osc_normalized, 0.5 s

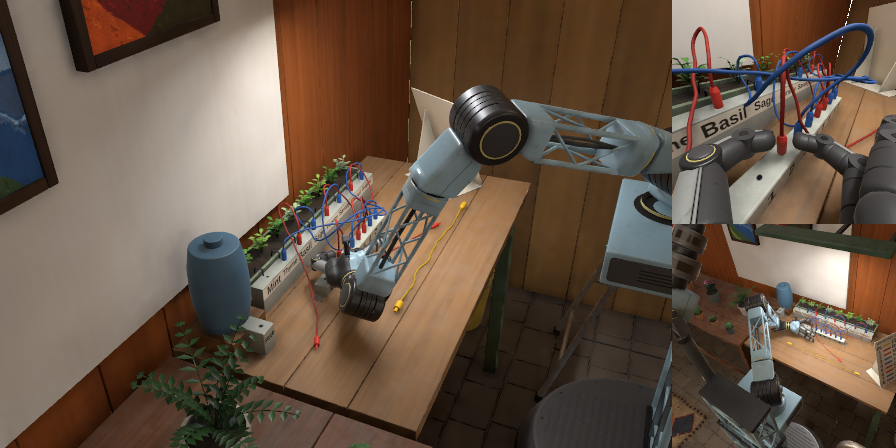R 790 198 856, 59 -79 -19, -80 -60 -1, 20, tips 0 -23 158, 30 123 158, 0 21 160, -30 122 159. Base. Camera 168 1403 1750, 40 -76 -51, -90 -44 -3

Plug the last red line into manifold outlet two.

[0.000, 0.000, 0.000, 0.000, 0.000, 0.000, 0.86, 0.000, 0.011, -0.001, 0.000, 0.000, 0.000, 0.000, -0.050, 0.000, 0.000, -0.006, 0.006, 0.000, 0.000, 0.000]
